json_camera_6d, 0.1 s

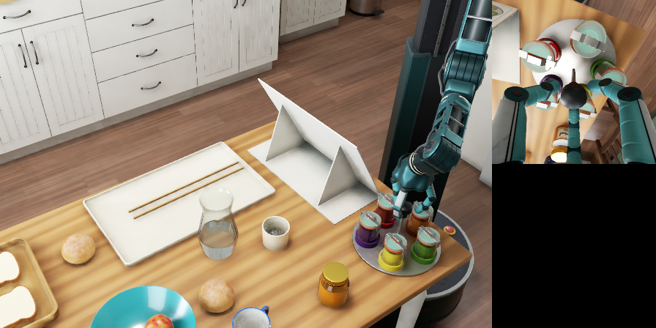R 416 112 1434, 1 76 65, 36 60 -71, 48, tips 0 -32 153, 28 16 153, -28 16 152. Base. Camera 1155, 0 -76 -65
{"arm": {"position": [0.416, 0.112, 1.434], "rotation": [0.932, -0.241, 0.272, 0.363, 0.602, -0.711], "gripper": 0.048, "thumb": [0.000, -0.032, 0.153], "index": [0.028, 0.016, 0.153], "middle": [-0.028, 0.016, 0.152]}, "base": [0.000, 0.000, 0.000]}

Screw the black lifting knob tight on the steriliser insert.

{"arm": {"position": [0.417, 0.113, 1.435], "rotation": [0.652, -0.497, 0.572, 0.758, 0.422, -0.498], "gripper": 0.049, "thumb": [0.000, -0.033, 0.153], "index": [0.028, 0.016, 0.152], "middle": [-0.027, 0.016, 0.152]}, "base": [0.000, 0.000, 0.000]}
